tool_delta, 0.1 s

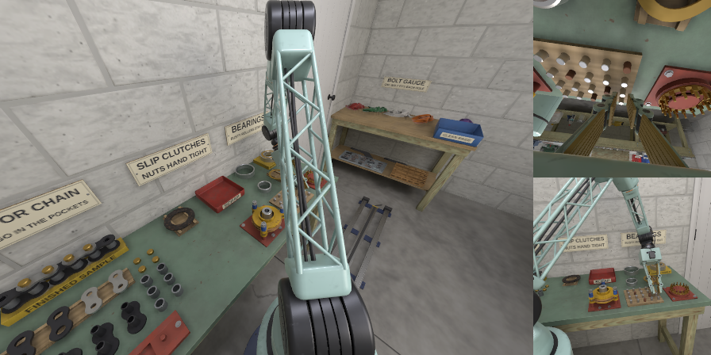R 195 622 732, 49 77 -41, 65 0 76, 25. Base. Camera 670, 0 61 79, 100 0 0

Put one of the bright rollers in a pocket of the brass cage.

R500500500500500500484 B500500500
